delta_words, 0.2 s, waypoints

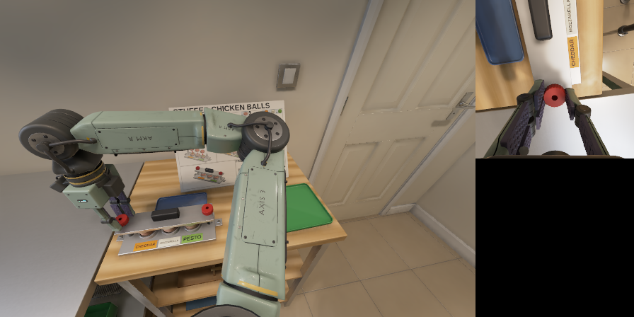R -306 387 258, 0 100 0, 2 0 -100, 30. Base. Camera 476, 0 60 80, 100 0 0

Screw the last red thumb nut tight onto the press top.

R left 1 away 1 cw 30 close 9 B500500500
